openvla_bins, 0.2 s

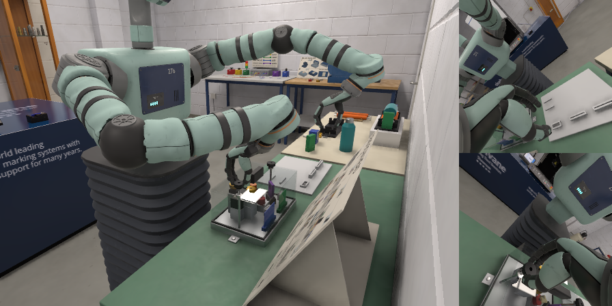R 23 71 705, 2 93 36, -69 -25 68, 19, tips 13 22 104, 20 54 105, 5 52 105. L 325 -94 950, 2 93 36, 98 6 -21, 35, tips 13 -15 104, 20 -63 106, 6 -63 105. Base. Camera 469, -2 -93 -36

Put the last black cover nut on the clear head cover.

128 129 128 128 128 128 11 128 128 128 128 128 128 128 128 128 128 128 128 128 128 128 110 128 128 128 128 128 128 128 128 128 128 128 128
